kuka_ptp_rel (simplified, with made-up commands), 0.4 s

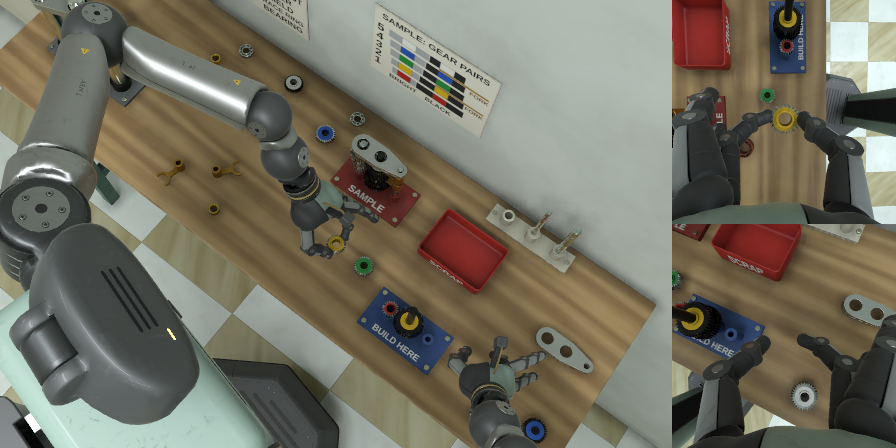R joints 57 67 -95 113 -20 -19 163, 505 -222 98, 46 39 -80, 65 -76 0, 30, tips 0 -25 145, 23 102 129, 0 23 146, -23 97 134. L joints 70 52 -91 120 -54 -9 156, 429 95 166, 6 -47 -88, -99 -12 0, 25, tips 0 23 145, 23 -78 145, 0 -19 147, -23 -78 145. Torso joints 876. Base. Camera 154 -229 1448, 22 26 -94, 76 -65 0

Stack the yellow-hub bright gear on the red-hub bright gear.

R: PTP_REL {A1 6.38, A2 -2.53, A3 0.53, A4 -7.01, A5 -14.35, A6 8.17, A7 -3.12}
R: GRIP(30.1)
R: SET_ring({ring_x 0.0, ring_y 2.3, ring_z -1.4})
L: PTP_REL {A1 -0.21, A2 -15.94, A3 -0.99, A4 -9.51, A5 -0.19, A6 -2.52, A7 2.06}
L: GRIP(10.7)
